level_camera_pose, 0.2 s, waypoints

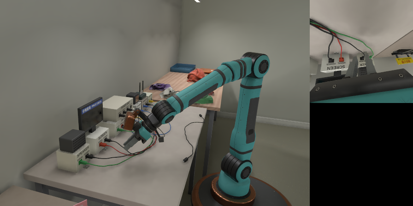R -106 509 931, -70 70 -10, 14 1 -99, 22. Camera 602, 1 31 95, 100 -4 0
R473627483430570490514501401022

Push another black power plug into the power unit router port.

R488628487433571478531500405022
